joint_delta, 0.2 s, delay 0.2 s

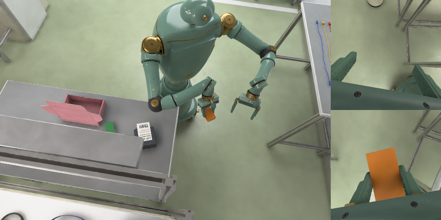R joints 77 21 -72 114 98 -129 -52, 474 -49 141, 41 1 -91, 1 -100 -1, 49. L joints 77 41 -67 102 96 -86 -144, 561 130 147, 35 -36 -86, -72 -70 0, 110. Torso joints 333. Base. Camera 818 -530 1272, -37 21 -91, 41 91 4

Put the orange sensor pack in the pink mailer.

R502499499501502499503488 L500502500503499500501500 B484438365
